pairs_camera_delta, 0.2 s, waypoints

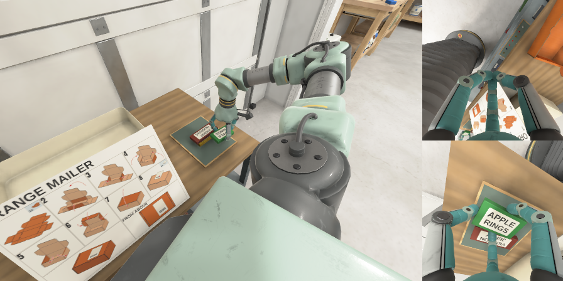R 58 -38 802, 0 66 75, -78 47 -42, 59, tips 0 -36 146, 33 18 146, -34 19 146. L -405 400 165, 0 66 75, -96 21 -19, 0, tips 0 7 146, 7 -4 147, -6 -4 147. Base. Head -57 49. Camera 1493, 0 -66 -75

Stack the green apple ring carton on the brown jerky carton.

R: position x=-28 y=-11 z=+6 rotation rx=-0.1 ry=-1.3 rz=-1.5 grip=-15 thumb thumb_x=+0 thumb_y=+6 thumb_z=-1 index index_x=-10 index_y=-5 index_z=-3 middle middle_x=+10 middle_y=-5 middle_z=-3 | L: position x=+0 y=+0 z=+0 grip=+1 thumb thumb_x=+0 thumb_y=-4 thumb_z=-2 index index_x=-5 index_y=+3 index_z=-3 middle middle_x=+5 middle_y=+2 middle_z=-2 | base forward=+0 left=+0 turn_left=+0.0 | head pan=+0.0 tilt=-0.2
